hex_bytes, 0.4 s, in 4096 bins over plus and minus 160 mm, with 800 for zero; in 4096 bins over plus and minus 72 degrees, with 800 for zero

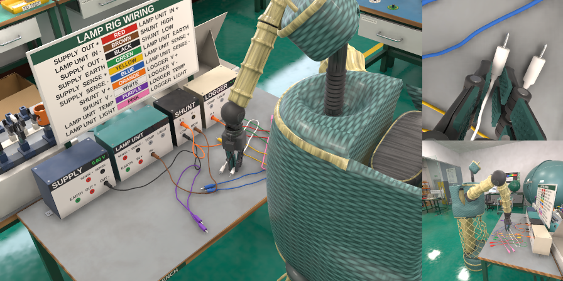R -10 1263 1447, -2 100 -4, -92 0 38, 13. Base. Camera 2064, -5 62 78, 100 8 0

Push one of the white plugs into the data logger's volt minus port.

7E3807733800801807FFF800800800
